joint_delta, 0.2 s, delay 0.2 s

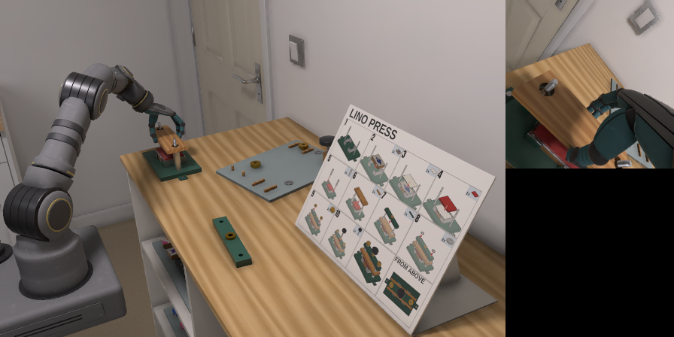R joints -40 44 28 67 -59 66 81, 439 424 1034, 0 -5 -100, 100 -2 0, 55, tips 12 7 104, 20 74 105, 6 74 105. Torso joints 593. Base. Camera 64 -1092 1652, 35 83 -43, 91 -42 -7

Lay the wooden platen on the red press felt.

R497505496503497497509485t501504500i499497500m500499500
